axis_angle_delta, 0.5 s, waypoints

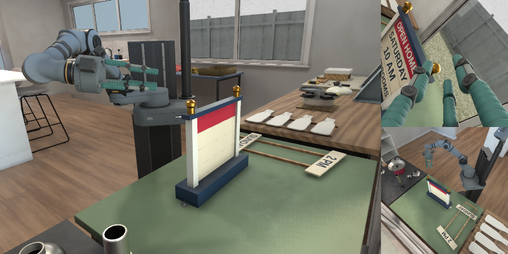R 545 8 383, 1 99 -15, -1 15 99, 39. Base. Camera 1276 29 489, -94 11 -32, 12 99 -2

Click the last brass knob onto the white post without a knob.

done
